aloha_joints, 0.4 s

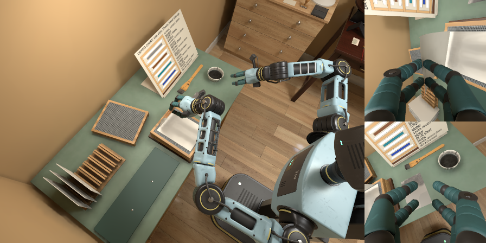R joints 113 80 -96 129 -110 76 -10, 503 -303 1050, 67 -5 -74, -38 -88 -28, 24, tips 18 -20 131, 19 20 131, -19 20 131, -19 -20 131. L joints 95 14 -79 79 52 -83 64, 647 15 1073, 71 1 -71, -71 -1 -71, 0, tips 18 4 132, 19 -10 133, -19 -8 133, -19 6 133. Torso joints 639. Base. Camera 387 402 1853, 22 -40 -89, -83 -56 4
[1.665, 0.238, -1.373, 1.372, 0.905, -1.456, 1.115, 0.00, 0.018, 0.004, 0.132, 0.019, -0.010, 0.133, -0.019, -0.008, 0.133, -0.019, 0.006, 0.133, 1.969, 1.397, -1.670, 2.254, -1.927, 1.320, -0.168, 0.21, 0.018, -0.020, 0.131, 0.019, 0.020, 0.131, -0.019, 0.020, 0.131, -0.019, -0.020, 0.131, 0.639, 0.000, 0.000, 0.000]

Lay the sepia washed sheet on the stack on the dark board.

[1.574, 0.354, -1.441, 1.728, 0.818, -1.527, 1.346, 0.00, 0.018, -0.001, 0.130, 0.019, -0.002, 0.130, -0.019, -0.002, 0.130, -0.019, 0.000, 0.130, 1.969, 1.397, -1.670, 2.253, -1.928, 1.320, -0.168, 0.22, 0.018, -0.020, 0.131, 0.019, 0.020, 0.131, -0.019, 0.019, 0.130, -0.019, -0.019, 0.131, 0.639, 0.000, 0.000, 0.000]
